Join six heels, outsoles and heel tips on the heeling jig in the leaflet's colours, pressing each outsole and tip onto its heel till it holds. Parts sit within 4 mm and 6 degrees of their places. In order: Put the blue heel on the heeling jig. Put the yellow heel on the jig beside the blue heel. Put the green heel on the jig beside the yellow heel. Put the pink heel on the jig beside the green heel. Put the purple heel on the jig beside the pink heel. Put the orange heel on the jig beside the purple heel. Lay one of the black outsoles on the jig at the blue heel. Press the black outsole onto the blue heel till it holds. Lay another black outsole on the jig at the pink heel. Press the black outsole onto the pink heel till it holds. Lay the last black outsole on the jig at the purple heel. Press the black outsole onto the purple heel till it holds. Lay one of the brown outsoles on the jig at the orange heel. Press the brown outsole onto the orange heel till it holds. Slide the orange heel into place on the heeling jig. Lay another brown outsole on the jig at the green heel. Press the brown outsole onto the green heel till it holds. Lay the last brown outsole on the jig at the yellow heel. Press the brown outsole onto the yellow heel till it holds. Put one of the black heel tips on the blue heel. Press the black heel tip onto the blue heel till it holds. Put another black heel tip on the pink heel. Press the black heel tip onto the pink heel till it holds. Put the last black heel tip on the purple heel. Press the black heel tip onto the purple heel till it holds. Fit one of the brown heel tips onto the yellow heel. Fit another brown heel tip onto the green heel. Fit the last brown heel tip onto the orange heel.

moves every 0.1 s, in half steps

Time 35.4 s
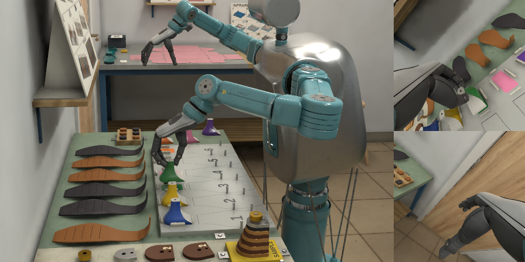C519 R467597743500600500401500488096t515488623i524605624m506606625e540579791 L486627563500600500599500513014t515468624i524439625m507438625e572583526

hold
hold
L500510500500502500500
L500520500498502501500
L500524500
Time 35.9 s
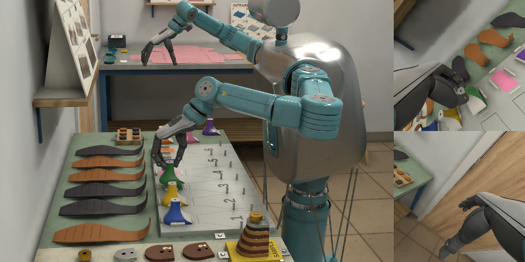C519 R467597743500600500401500488096t515488623i524605624m506606625e540579791 L486629563500600500599501512014t515468624i524439625m507438625e572584526

L500522500
L500518500
L500514500
hold
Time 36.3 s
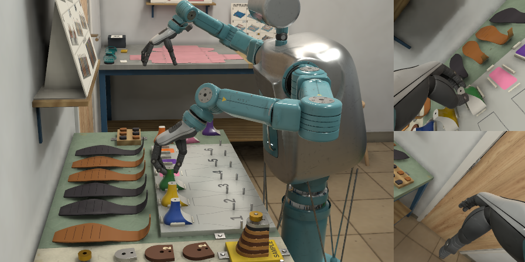C519 R467597743500600500401500488096t515488623i524605624m506606625e540579791 L486633563499600499599501512014t515468624i524439625m507438625e572585526

hold
L500500500
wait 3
Lt502490497i499505499m499506498
L500502500
